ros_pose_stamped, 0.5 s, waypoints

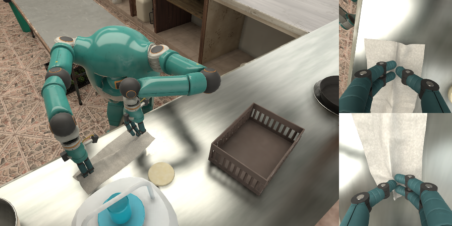R 640 57 40, 4 5 -100, 61 79 6, 0, tips 0 -7 144, 12 6 146, -12 6 146. L 440 195 41, -1 -1 -100, 50 86 -1, 0, tips 0 9 146, 12 -7 147, -12 -7 147. Camera 1063 426 816, -69 -11 -71, -15 99 0
right_pose: {position: {x: 0.6403, y: 0.0569, z: 0.0398}, orientation: {x: 0.320, y: 0.947, z: 0.030, w: 0.009}}
right_gripper: {position: 0.0000}
right_thumb: {thumb_x: 0.0000, thumb_y: -0.0067, thumb_z: 0.1439}
right_index: {index_x: 0.0115, index_y: 0.0063, index_z: 0.1459}
right_middle: {middle_x: -0.0115, middle_y: 0.0059, middle_z: 0.1455}
left_pose: {position: {x: 0.4400, y: 0.1947, z: 0.0411}, orientation: {x: -0.261, y: -0.965, z: 0.004, w: 0.002}}
left_gripper: {position: 0.0000}
left_thumb: {thumb_x: 0.0000, thumb_y: 0.0085, thumb_z: 0.1460}
left_index: {index_x: 0.0115, index_y: -0.0065, index_z: 0.1470}
left_middle: {middle_x: -0.0115, middle_y: -0.0069, middle_z: 0.1469}

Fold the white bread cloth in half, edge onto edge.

right_pose: {position: {x: 0.6408, y: 0.0566, z: 0.0404}, orientation: {x: 0.322, y: 0.946, z: 0.032, w: 0.010}}
right_gripper: {position: 0.0004}
right_thumb: {thumb_x: 0.0000, thumb_y: -0.0055, thumb_z: 0.1434}
right_index: {index_x: 0.0115, index_y: 0.0036, index_z: 0.1449}
right_middle: {middle_x: -0.0115, middle_y: 0.0051, middle_z: 0.1454}
left_pose: {position: {x: 0.4488, y: 0.1900, z: 0.0371}, orientation: {x: -0.261, y: -0.965, z: 0.004, w: 0.002}}
left_gripper: {position: 0.0269}
left_thumb: {thumb_x: 0.0000, thumb_y: 0.0225, thumb_z: 0.1460}
left_index: {index_x: 0.0115, index_y: -0.0215, index_z: 0.1470}
left_middle: {middle_x: -0.0115, middle_y: -0.0219, middle_z: 0.1469}
